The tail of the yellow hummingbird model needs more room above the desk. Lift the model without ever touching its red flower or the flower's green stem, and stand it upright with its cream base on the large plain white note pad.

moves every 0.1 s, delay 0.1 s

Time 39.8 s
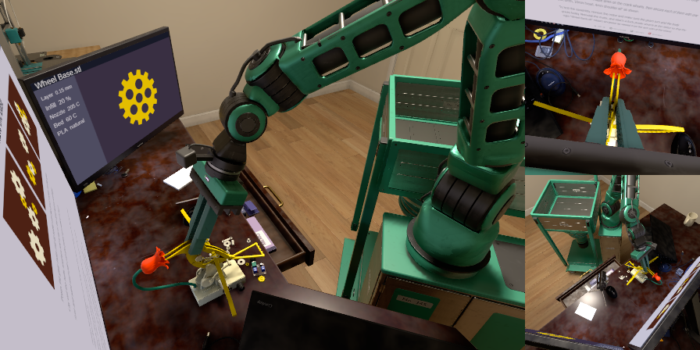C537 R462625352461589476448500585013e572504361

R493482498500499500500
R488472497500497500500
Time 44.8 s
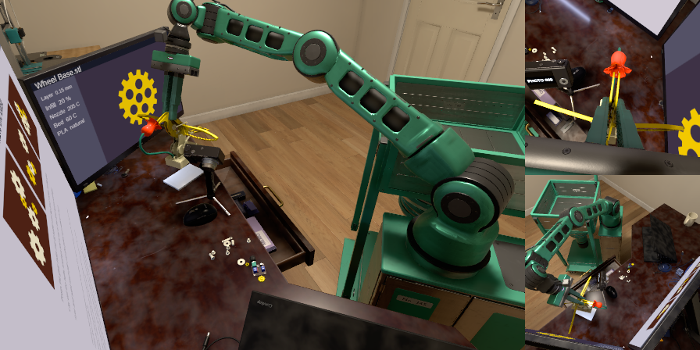C537 R431605453480589459410500544013e533561450

R499506501
R499514501500501500500
R498519501500502500500
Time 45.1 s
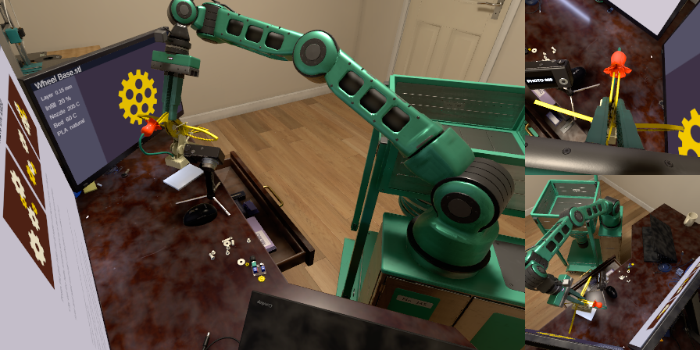C537 R431606453480589459410500544013e533561450

R498517502501502500500e496494492
R497516501501502499500
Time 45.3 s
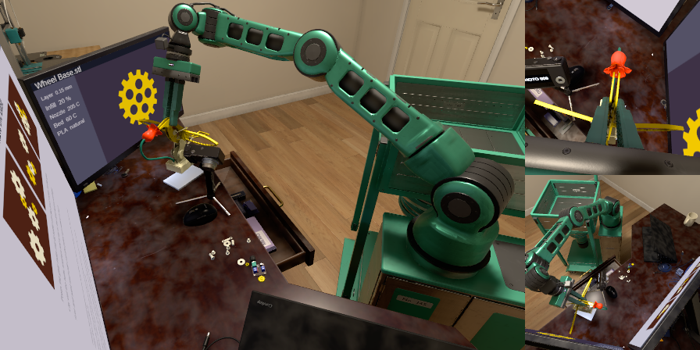C537 R430610452480589460411500545013e534560450

R497515501501503499500
R497514500500504499500
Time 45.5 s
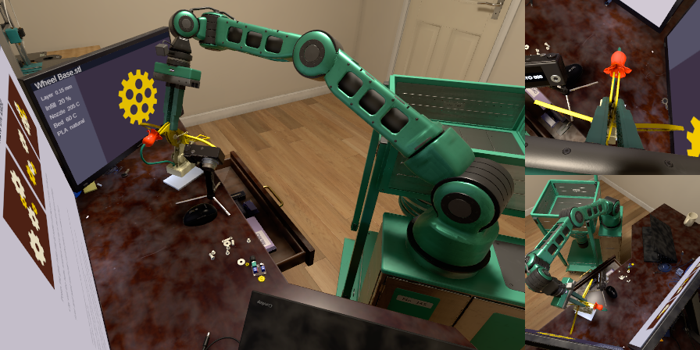C537 R430614452479590461411500546013e533561450

R497512501500504500500
R497511502500504500500
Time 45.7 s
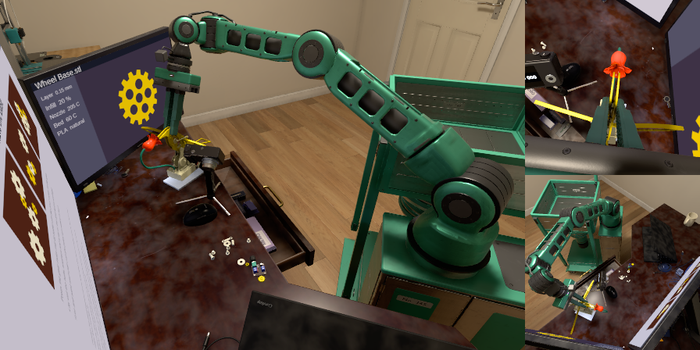C537 R429617452479590461413500549013e533559449

R497509502501503500500
R498508502
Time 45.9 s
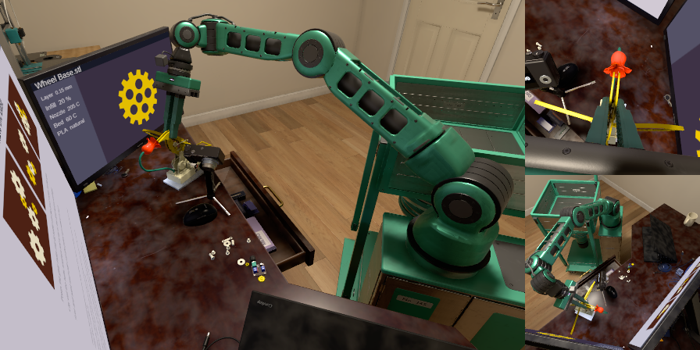C537 R429620452477590462414500551013e533558448

R499506501500501500500
R500505502
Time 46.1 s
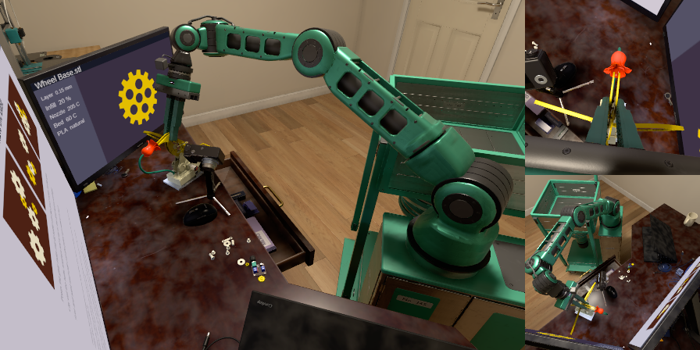C537 R428622452477590463415500553013e533557447

R499503501
hold
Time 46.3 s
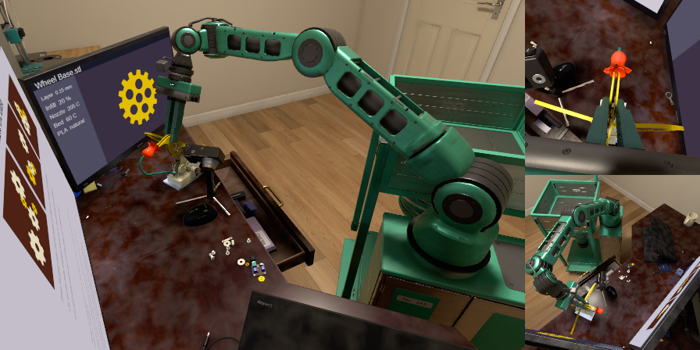C537 R428623452477590463415500553013e533557447

hold
hold
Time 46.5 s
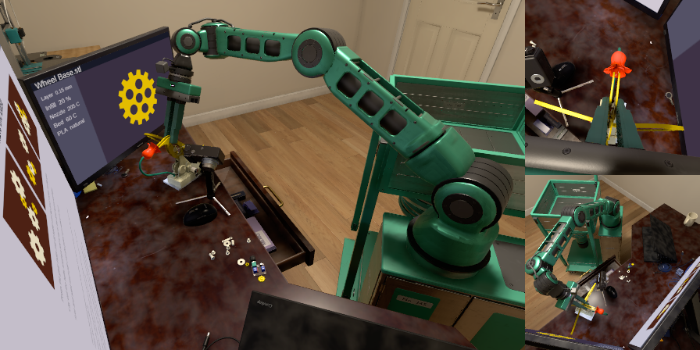C537 R428623452477590463415500553013e533557447

R500500502500500500532
hold
hold
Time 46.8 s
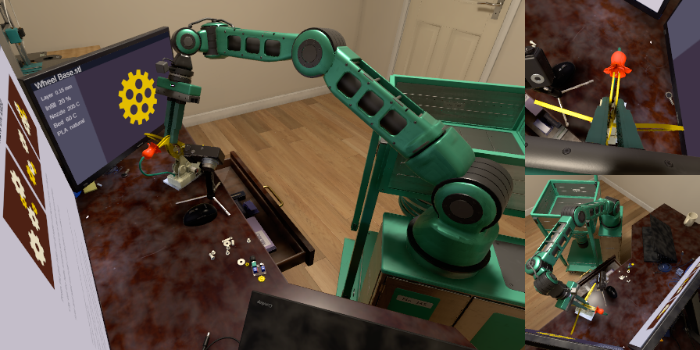C537 R428623452477590463415500553015e533557447

R499500501
hold
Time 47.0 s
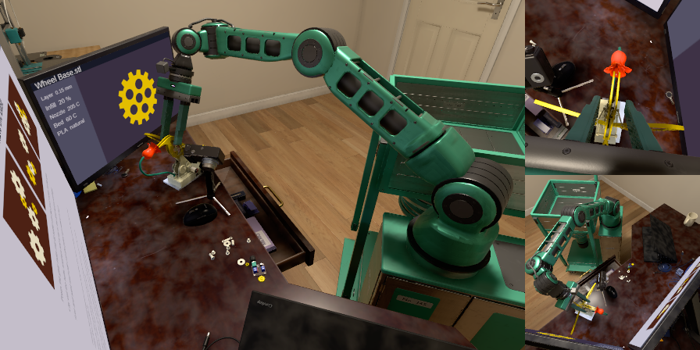C537 R428624452477590463415500553045e533557447

hold
R501493503
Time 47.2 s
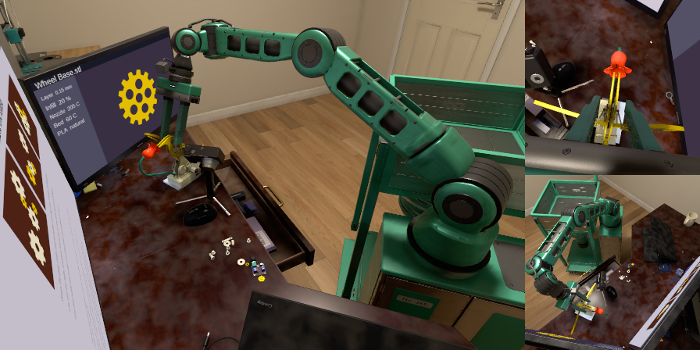C537 R428624452477590463415500553045e533557447

R502483506
R504471510e501499500
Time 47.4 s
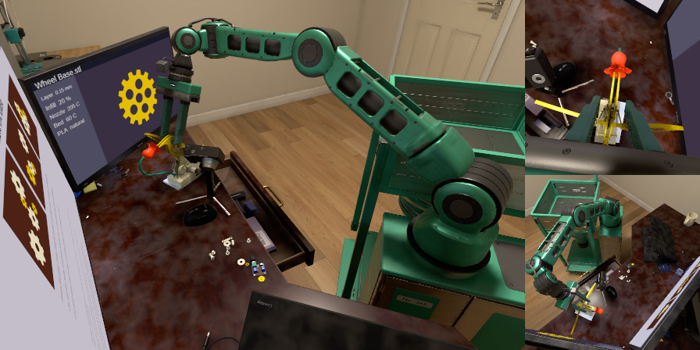C537 R429622453477590463415500553045e533557447

R506462511e501500502
R508457513
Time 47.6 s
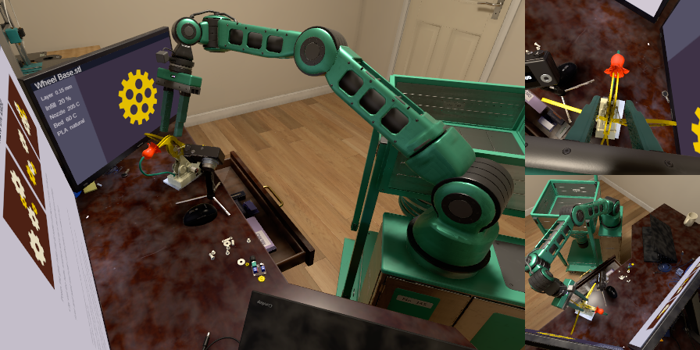C537 R430616454477590463415500553045e534557448

R508455513
R506462513
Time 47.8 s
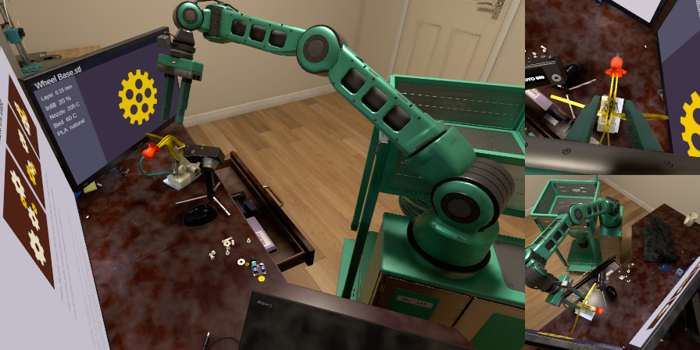C537 R432606457477590463415500553045e536558450

R505467511
R503477509
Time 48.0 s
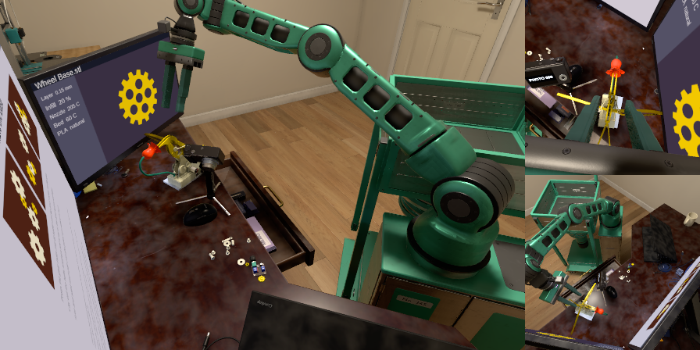C537 R433599459477590463415500553045e536558451

R501488505
hold
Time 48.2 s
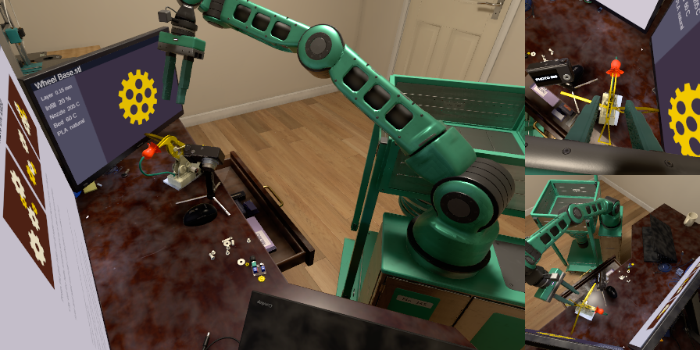C537 R434595460477590463415500553045e536558451

hold
hold
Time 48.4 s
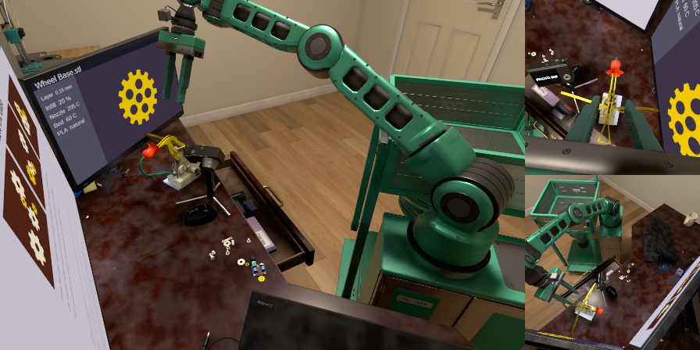C537 R434595460477590463415500553045e536558451

hold
hold
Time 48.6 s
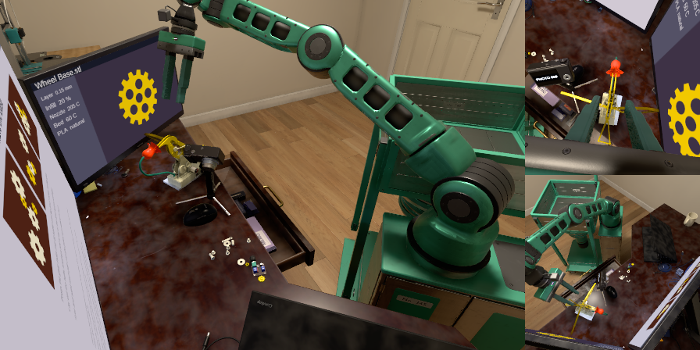C537 R434595460477590463415500553045e536558451

hold
hold
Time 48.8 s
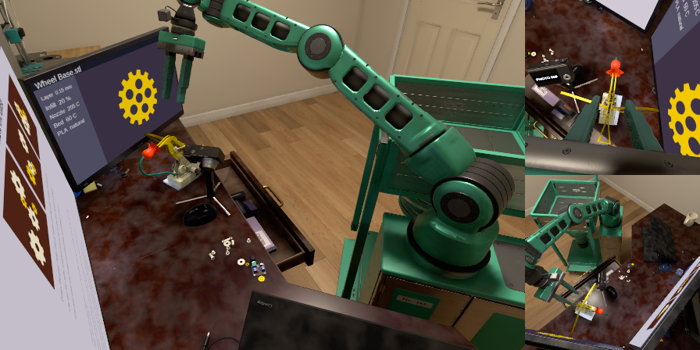C537 R434595460477590463415500553045e536558451

hold
hold
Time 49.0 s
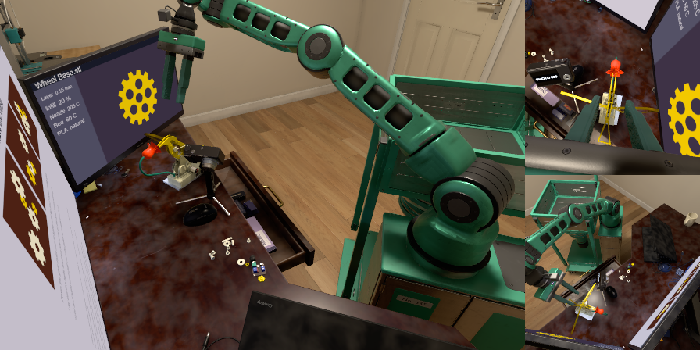C537 R434595460477590463415500553045e536558451

done
